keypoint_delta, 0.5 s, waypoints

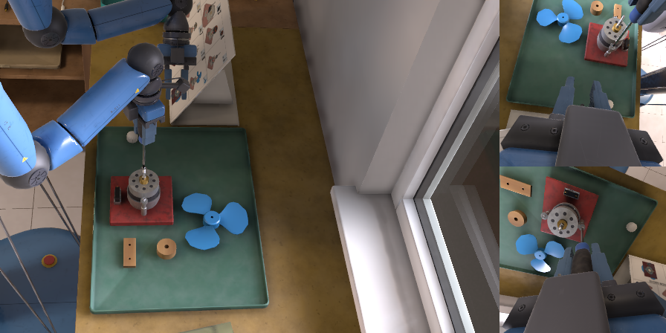R -90 1188 1045, 0 100 0, -56 0 83, 29. L -27 1210 1201, 7 74 -66, -100 0 -10, 28. Base. Camera 1399, 10 77 63, 99 -13 0

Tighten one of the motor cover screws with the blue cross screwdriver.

R501503500471500520531501480 L501500500 B500500500
